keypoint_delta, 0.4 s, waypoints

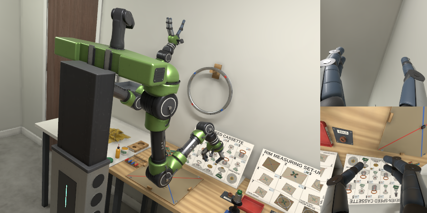R 411 702 1308, 12 93 36, -95 0 31, 45, tips 0 -32 145, 12 30 147, -12 30 147. L 102 -19 1712, -1 -100 -2, 68 -3 74, 126, tips 0 75 145, 12 -74 147, -12 -74 147. Base. Camera 914, 5 31 95, 99 -16 0

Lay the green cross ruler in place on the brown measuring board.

R500500499495499502503499499t500500500i500501500m500501500 L498614426591614562666470550t500500500i500500500m500500500 B500500500
